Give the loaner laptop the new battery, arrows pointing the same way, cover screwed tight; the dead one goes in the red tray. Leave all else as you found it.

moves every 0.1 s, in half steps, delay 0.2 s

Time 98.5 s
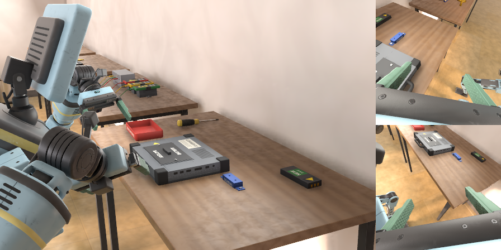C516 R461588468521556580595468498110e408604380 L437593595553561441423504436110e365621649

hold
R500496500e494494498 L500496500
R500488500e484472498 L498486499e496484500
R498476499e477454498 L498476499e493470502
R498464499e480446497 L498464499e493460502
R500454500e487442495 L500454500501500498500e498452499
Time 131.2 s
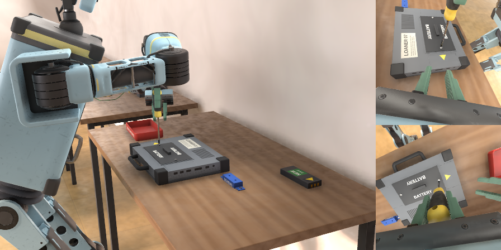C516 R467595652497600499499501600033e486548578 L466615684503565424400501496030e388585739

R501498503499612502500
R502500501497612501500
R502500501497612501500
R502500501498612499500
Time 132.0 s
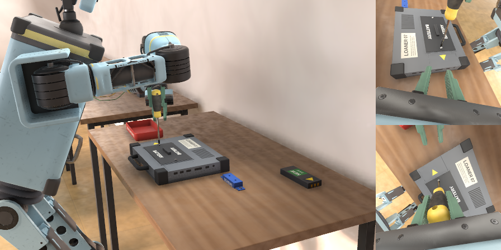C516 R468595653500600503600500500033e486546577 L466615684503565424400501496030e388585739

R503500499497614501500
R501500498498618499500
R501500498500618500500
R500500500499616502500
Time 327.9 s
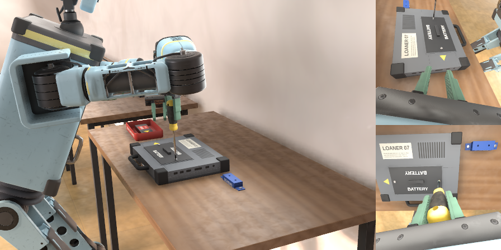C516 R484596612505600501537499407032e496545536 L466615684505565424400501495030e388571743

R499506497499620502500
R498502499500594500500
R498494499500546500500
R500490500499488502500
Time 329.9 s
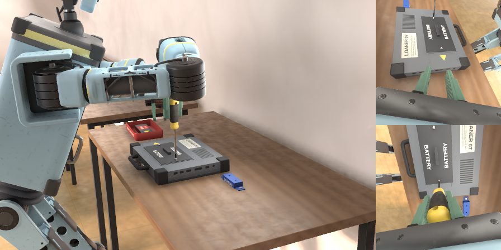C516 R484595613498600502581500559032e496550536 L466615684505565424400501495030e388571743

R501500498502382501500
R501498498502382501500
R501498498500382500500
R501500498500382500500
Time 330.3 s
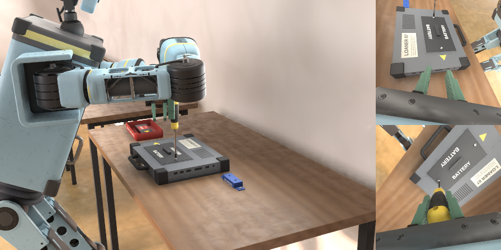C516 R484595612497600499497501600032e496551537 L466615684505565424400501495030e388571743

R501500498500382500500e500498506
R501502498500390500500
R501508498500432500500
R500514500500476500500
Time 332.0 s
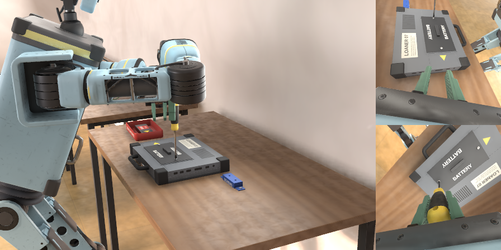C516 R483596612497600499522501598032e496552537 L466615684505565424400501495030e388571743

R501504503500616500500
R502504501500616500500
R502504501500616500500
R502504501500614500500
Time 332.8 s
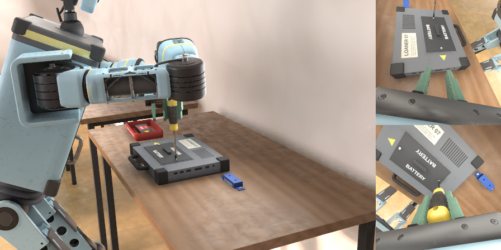C516 R484596613502600502594499465032e496550536 L466615684505565424400501495030e388571743

R501506498500614500500
R501506498500616500500
R501506498500618500500
R501506498500620500500e499492508
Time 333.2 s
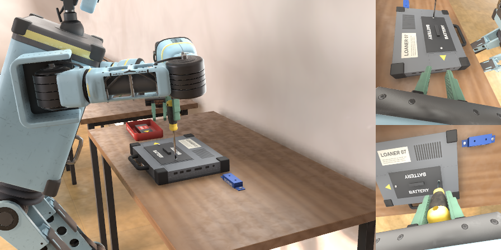C516 R484596612505600501537499407032e496549536 L466615684505565424400501495030e388571743

R501506498499620502500
R501502498499594502500
R498494499500548500500
R498490499500488500500
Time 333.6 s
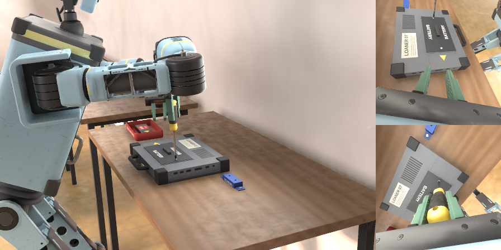C516 R484596612504600497449500414032e496547538 L466615684505565424400501495030e388571743

R499492502500428500500
R501498503500394500500
R501500503500384500500e500502494
R499498502500384500500
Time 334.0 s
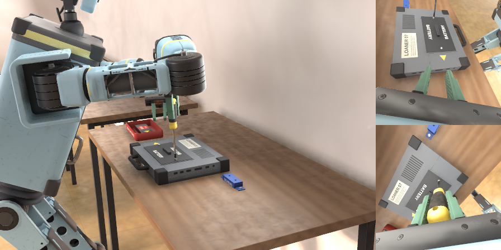C516 R484595612505600498476499403032e496547538 L466615684505565424400501495030e388571743

R499498502502386501500
R499500502502388501500
R499500502500388500500
R499500502500388500500
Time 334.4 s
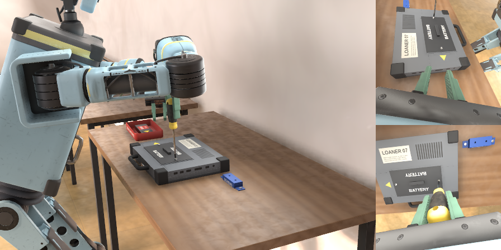C516 R484595612504600501558499418032e496548537 L466615684505565424400501495030e388571743

R497500501500388500500e500504494
R498500499502388501500
R498498499502388501500
R498500499500388500500
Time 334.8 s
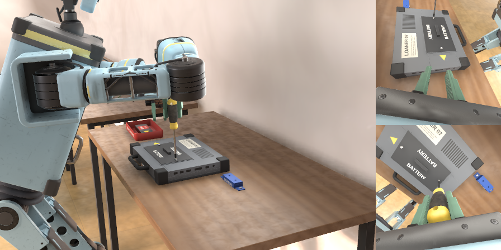C516 R484595613501600503600499499032e496550536 L466615684505565424400501495030e388571743

R498500499500388500500
R498500499500388500500
R499500497500386500500e500500504
R499500497500382500500
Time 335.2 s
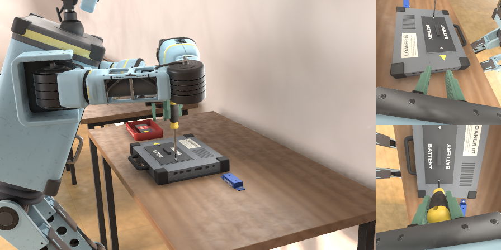C516 R483595613498600502575500567032e496552536 L466615684505565424400501495030e388571743

R501500498500382500500
R501500498502382501500
R501498498502382501500
R501498498500382500500
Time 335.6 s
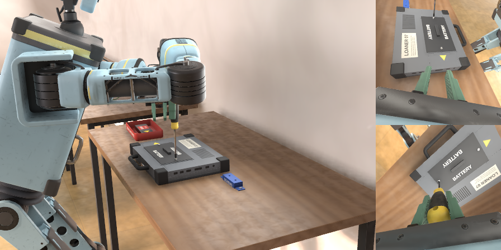C516 R483595612497600498497502600032e496552538 L466615684505565424400501495030e388571743

R501500498500382500500e500496506
R503502499500390500500
R502508501500430500500e500494500
R500514500e501494498
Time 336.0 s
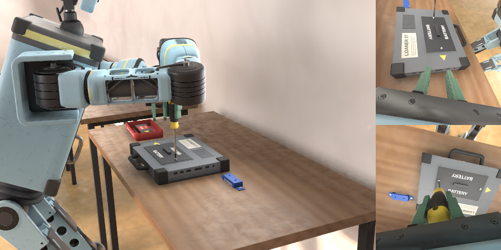C516 R484595612499600495415501553032e496553539 L466615684505565424400501495030e388571743

Re501496496
R498504499
R500504500500500500500
hold
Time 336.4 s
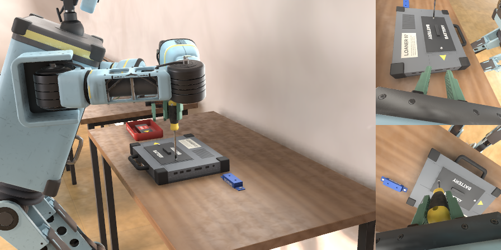C516 R484596612499600495410501544032e496552539 L466616684505565424400501495030e388571743

hold
R498504499500550500500
R497506501500600500500
R497506501500618500500
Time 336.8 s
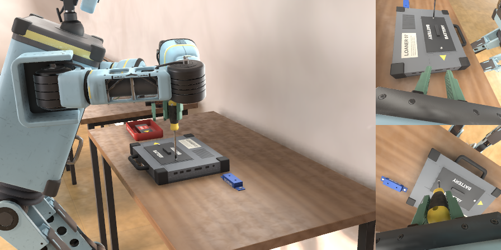C516 R484596612499600495417502555032e496552539 L466615684505565424400501495030e388571743

R499506502500618500500
R499506502500620500500e499496491
R499506502500620500500
R499506502500620500500
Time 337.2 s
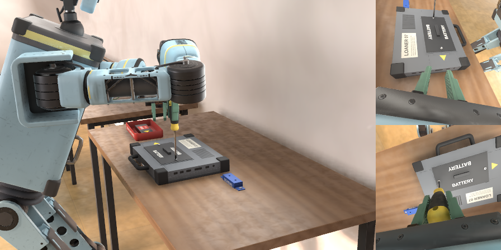C516 R483596612497600498478502598032e496552538 L466615684505565424400501495030e388571743

R501506503500620500500
R501506503500618500500
R501506503500616500500
R502506501500614500500e500492494
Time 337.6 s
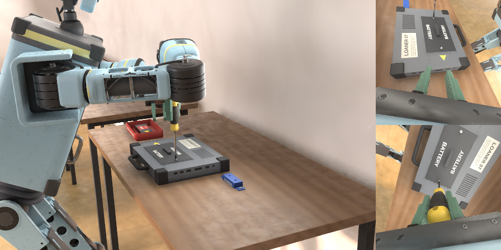C516 R483596612498600501569500572032e496551536 L466615684505565424400501495030e388571743

R502506501500614500500
R502506501500614500500
R502506501500614500500
R503506499500616500500
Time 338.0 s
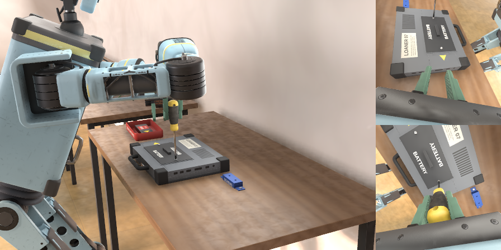C516 R484596613501600502600499496032e496549536 L466615684505565424400501495030e388571743

R501506498500614500500
R501506498500614500500
R501506498500614500500e499488502
R501506498500616500500
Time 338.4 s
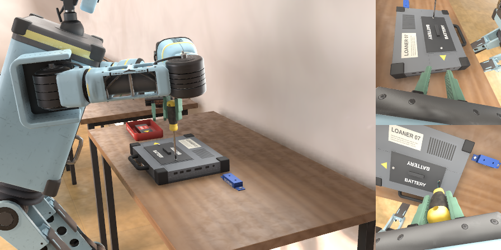C516 R484596612504600502572498430032e496548536 L466615684505565424400501495030e388571743

R501506498500620500500
R501506498500620500500
R501506498500620500500
R499502497500594500500
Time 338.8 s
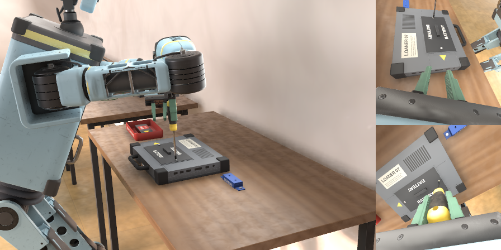C516 R484596612505600498483499402032e496545537 L466615684505565424400501495030e388571743

R498494499500546500500
R500490500500488500500
R501492503500430500500
R501498503500394500500
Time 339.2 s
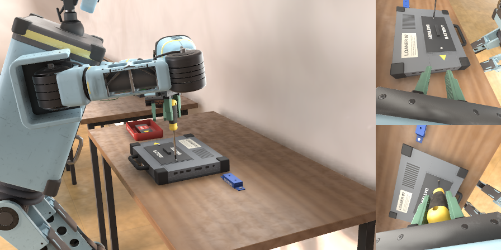C516 R484595612505600497450500414032e496545538 L466615684505565424400501495030e388571743

R499500502500384500500e500504494
R499500502500384500500
R499500502500386500500
R499500502502388501500
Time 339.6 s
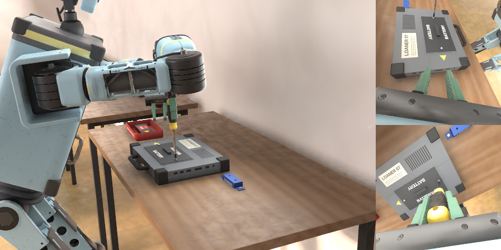C516 R484595612505600500519499402032e496546537 L466615684505565424400501495030e388571743

R499498502502386501500
R500500500500386500500
R498500499500388500500e500504500
R497500501500390500500
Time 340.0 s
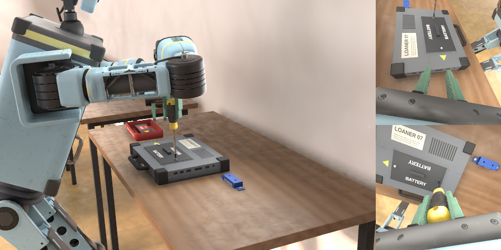C516 R484595613503600503586499450032e496548536 L466615684505565424400501495030e388571743

R497500501500390500500
R498500499500388500500
R498500499500388500500
R498498499500386500500e500502500
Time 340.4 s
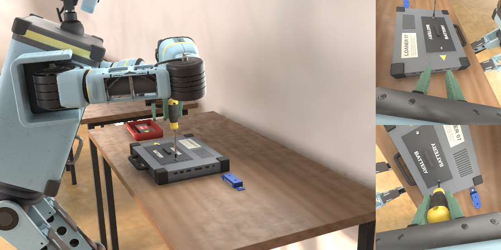C516 R484595613500600503595499530032e496550536 L466615684505565424400501495030e388571743

R499498497500386500500
R499500497500384500500
R501502498500382500500
R501500498500382500500
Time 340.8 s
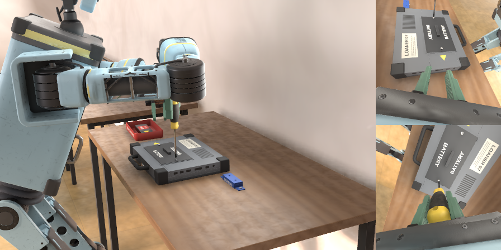C516 R483595612497600500530501595032e496551537 L466615684505565424400501495030e388571743

R501500498500382500500
R501500498500382500500
R501500498500382500500e500496506
R503500499500390500500
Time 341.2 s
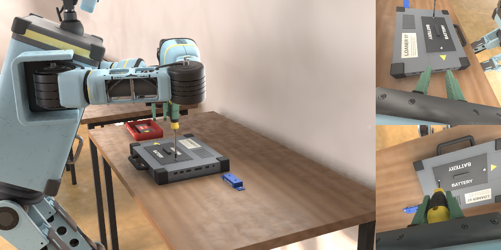C516 R483595612498600497454502589032e496552538 L466615684505565424400501495030e388571743

R502506501500430500500
R500514500
R498510499500496500500
hold
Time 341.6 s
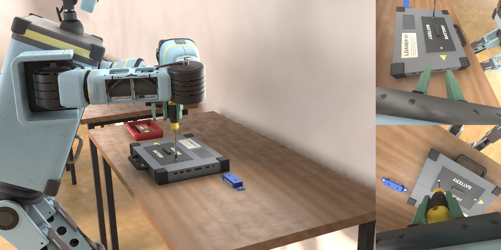C516 R484596612499600495410502544032e496553539 L466615684505565424400501495030e388571743

hold
hold
R500506500500550500500
R499506502500600500500
R499506502500618500500
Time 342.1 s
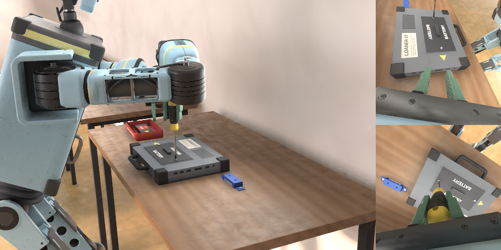C516 R484596612500600495410502543032e496553539 L466615684505565424400501495030e388571743

R499506502500618500500
R499506502502620501500e500498487
R499506502502622501500
R499506502500620500500
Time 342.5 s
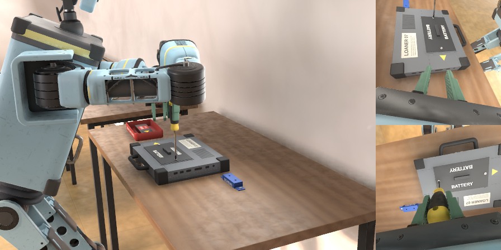C516 R483596612498600497467502594032e496553538 L466615684505565424400501495030e388571743

R501506503500618500500
R501506503500618500500
R502506501500616500500
R502506501500616500500
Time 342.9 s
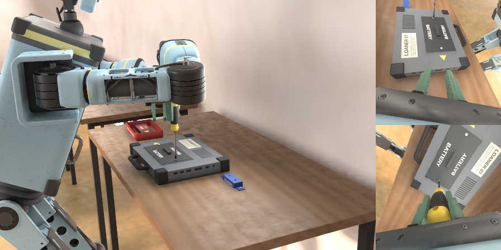C516 R483596612498600500552501585032e496552537 L466615684505565424400501495030e388571743

R502506501500614500500e500492494
R502506501501614498500
R502506501501614498500
R503506499500616500500
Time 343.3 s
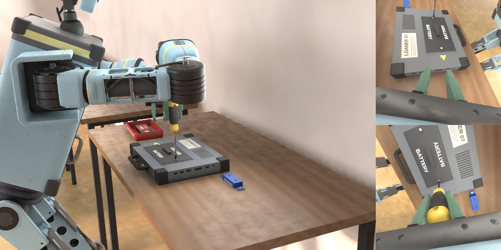C516 R484596613501600502600499507032e496551536 L466615684505565424400501495030e388571743

R503506499500616500500
R503506499500614500500
R503506499500614500500
R501506498500616500500
